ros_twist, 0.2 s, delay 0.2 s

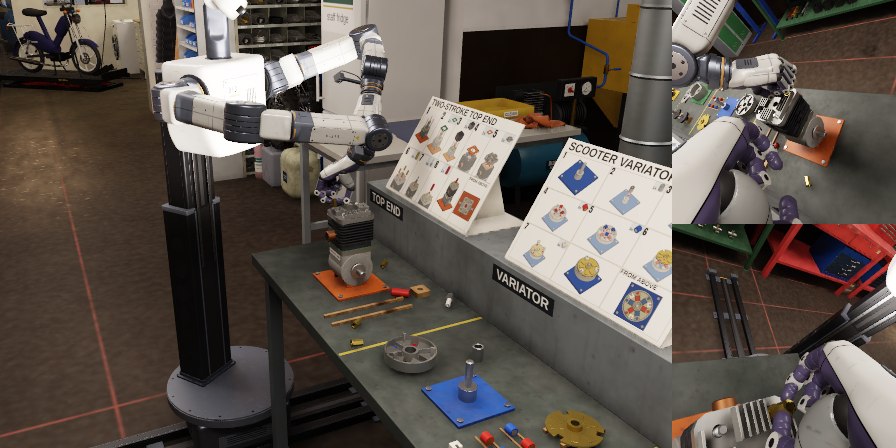R 534 -145 217, 0 0 -100, -97 -24 0, 2, tips 18 34 105, 19 58 108, 7 44 72, -10 40 63, -21 40 57. L 479 97 323, 0 0 -100, -31 95 0, 15, tips 17 -26 106, 17 -68 107, 6 -43 74, -10 -40 66, -22 -40 59. Base. Camera 1370 -1501 787, -49 79 -36, 85 52 -1

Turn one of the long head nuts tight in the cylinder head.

right_twist: {linear: {x: 0.003, y: 0.000, z: 0.000}, angular: {x: 0.00, y: 0.02, z: -2.24}}
right_gripper: {position: 0.000}
right_thumb: {thumb_x: 0.000, thumb_y: 0.006, thumb_z: -0.004}
right_index: {index_x: 0.001, index_y: -0.009, index_z: -0.004}
right_middle: {middle_x: 0.000, middle_y: 0.000, middle_z: -0.008}
right_ring: {ring_x: 0.001, ring_y: -0.001, ring_z: -0.006}
right_little: {little_x: -0.001, little_y: 0.001, little_z: -0.006}
left_twist: {linear: {x: 0.000, y: 0.000, z: 0.000}, angular: {x: 0.00, y: 0.00, z: 0.00}}
left_gripper: {position: 0.015}
left_thumb: {thumb_x: 0.000, thumb_y: 0.000, thumb_z: 0.000}
left_index: {index_x: 0.000, index_y: 0.000, index_z: 0.000}
left_middle: {middle_x: 0.000, middle_y: 0.000, middle_z: 0.000}
left_ring: {ring_x: 0.000, ring_y: 0.000, ring_z: 0.000}
left_little: {little_x: 0.000, little_y: 0.000, little_z: 0.000}
cmd_vel: {linear: {x: 0.000, y: 0.000}, angular: {z: 0.00}}
